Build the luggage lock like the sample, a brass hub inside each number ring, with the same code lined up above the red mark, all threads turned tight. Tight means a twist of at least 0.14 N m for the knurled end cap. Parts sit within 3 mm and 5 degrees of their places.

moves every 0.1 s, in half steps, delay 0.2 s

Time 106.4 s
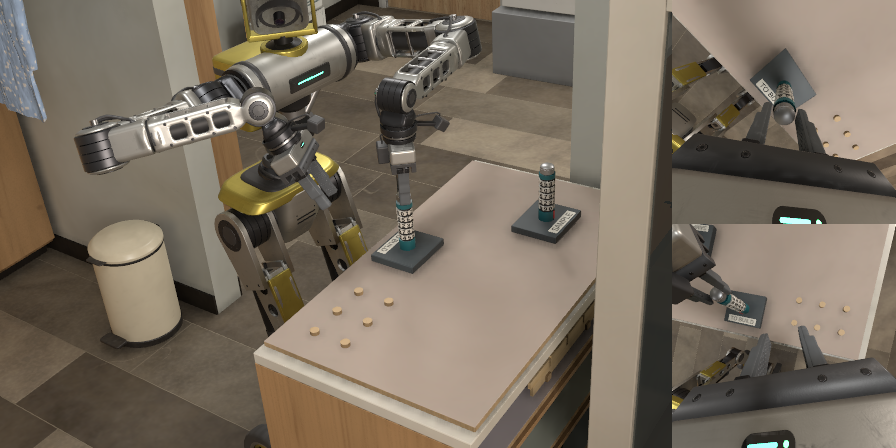C531 R475714628549586489479500402040e377676627 L510731653500600500508500400034e544676716

L500500500500500500466
hold
hold
L498500501
L498500501500516500500
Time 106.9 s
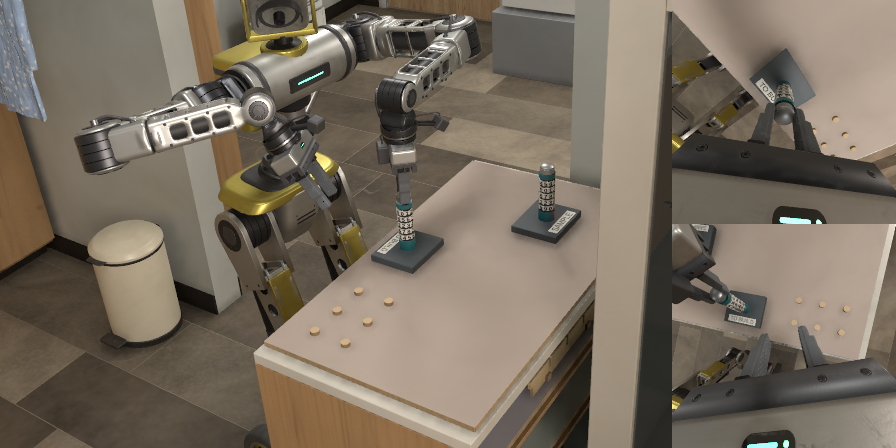C531 R475714628549586490479500402040e377676627 L510731653500600500508500400027e544676716

L498500501500540500500
L498500501500566500500
L498500501500588500500
L499500503500600500500
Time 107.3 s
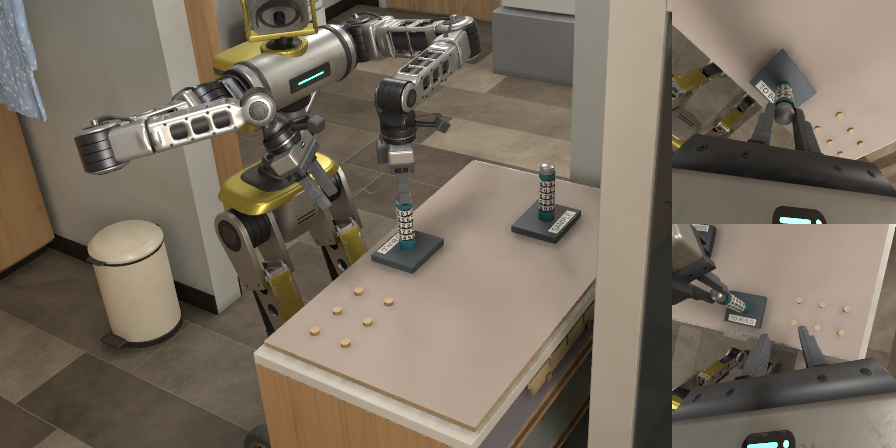C531 R475714628549586490479500402040e377676627 L510731653500600500500500400026e545676716

L499500503500604500500
L499500503500604500500
L499500503500604500500
L501500502500604500500
